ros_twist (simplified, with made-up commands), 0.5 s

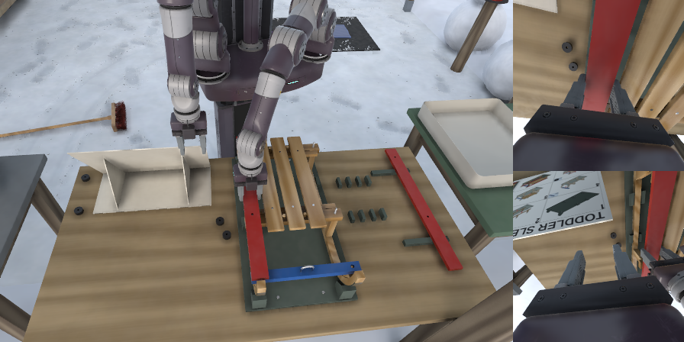R 271 -314 301, 1 0 -100, 27 96 0, 52. L 403 -181 176, 0 1 -100, 26 96 0, 44. Base. Camera 993 -426 994, -61 27 -74, 38 93 3

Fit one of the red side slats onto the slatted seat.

right_twist: {linear: {x: 0.000, y: 0.000, z: 0.000}, angular: {x: 0.00, y: 0.00, z: 0.00}}
right_gripper: {position: 0.052}
left_twist: {linear: {x: -0.002, y: 0.001, z: -0.024}, angular: {x: 0.00, y: 0.00, z: 0.00}}
left_gripper: {position: 0.034}
cmd_vel: {linear: {x: 0.000, y: 0.000}, angular: {z: 0.000}}
